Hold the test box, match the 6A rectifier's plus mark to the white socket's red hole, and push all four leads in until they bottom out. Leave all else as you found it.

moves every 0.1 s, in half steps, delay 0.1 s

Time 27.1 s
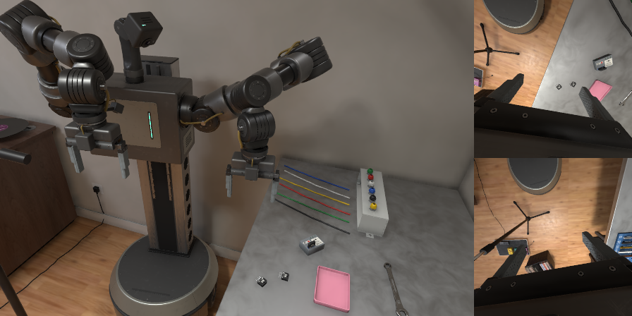C530 R421610406500600500599500483110e372534453 L515635417500600500599500483110e553551464

hold
R500498500 L500498500
R500492500e500492500 L500490500e500492500
R500482500e500482500 L500482500e500482500
R499472501e499470499 L499472501e500470500
R499464501e499462499 L499464501e500464500
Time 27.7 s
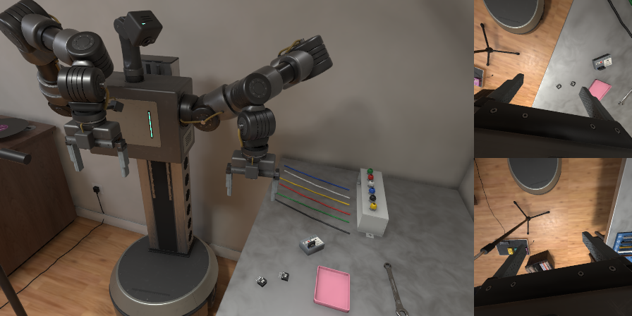C530 R421608406500600500599500483110e373531453 L515633417500600500599500483110e553547464

R499456501e500456500 L499454501e500456500
R500448500e503454503 L500450500e499452501
R500444500e503450506 L500444500e499450504
R500446500e501452504 L500446500e499450504
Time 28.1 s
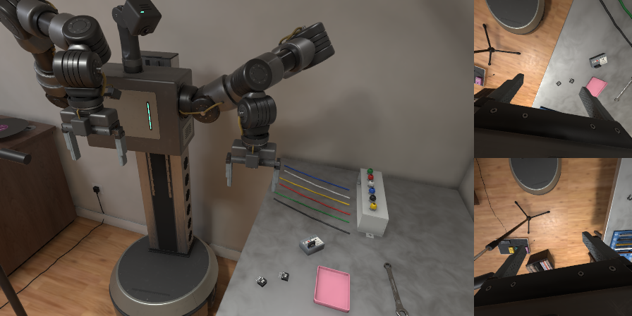C530 R421600406500600500599500483110e373524453 L515625417500600500599500483110e553540464

R499452501e501454501 L500452500e499454501
R500456500e500456500 L500456500e500456500
R499456499e500456500 L500456500e500456500
R499456499e499456499 L500456500e500456500
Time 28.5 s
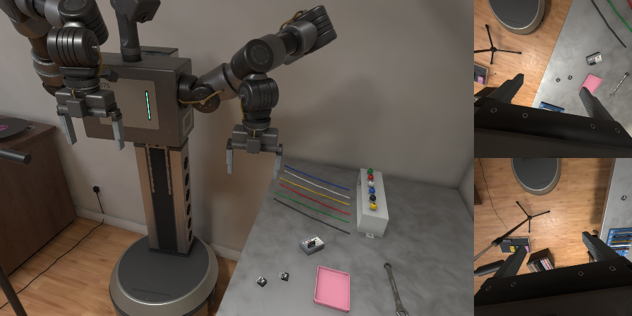C530 R421590406500600500599500483110e373515454 L515615417500600500599500483110e553531464

R499456501e500456500 L499456501e500456500
R499456501e500456500 L499456501e500456500
R500458500e500458500 L499458501e501458499
R500456500e500456500 L500456500e500456500
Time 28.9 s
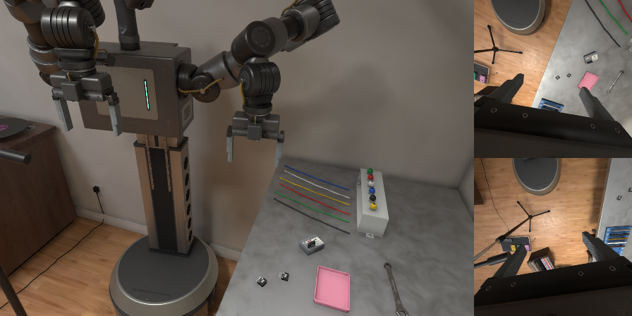C530 R421581406500600500599500483110e373506454 L515606417500600500599500483110e553522464

R500456500e500456500 L500456500e500456500
R500454500e500454500 L499454499e500454500
R500456500e499456499 L499456501e501456499
R499454501e500454500 L499454501e500454500
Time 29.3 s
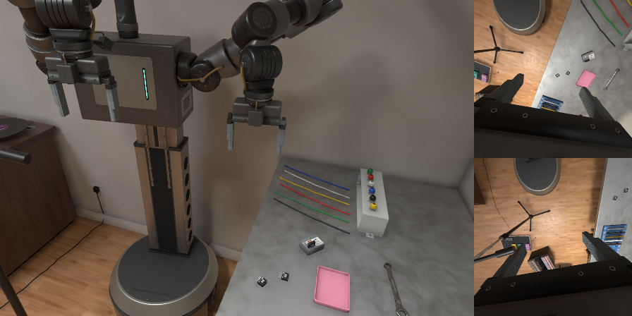C530 R421572406500600500599500483110e373497454 L515597417500600500599500483110e553513464

R499454501e500454500 L500454500e500454500
R500452500e500454500 L500452500e500454500
R500456500e500456500 L500454500e500456500
R500456500e500456500 L500456500e500456500
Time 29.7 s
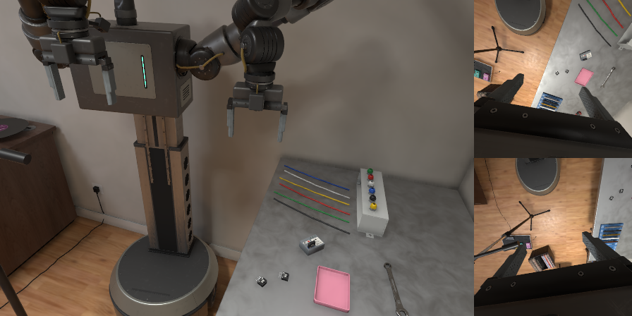C530 R421561406500600500599500483110e373485454 L515586417500600500599500483110e553501464

R500458500e500456500 L500458500e500456500
R500456500e500456500 L499456501e500456500
R499458501e499456499 L499456501e500458500
R499454501e499456499 L500456500e500456500
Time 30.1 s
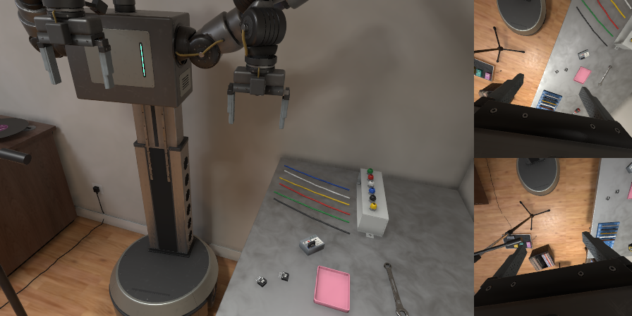C530 R421554406500600500599500483110e373479454 L515579417500600500599500483110e553495464

R499456501e499456499 L500456500e499456499
R500456500e500456500 L499456499e499456499
R499462499e499458499 L500462500e500460497
R500470500e497462494 L500470500e503464494
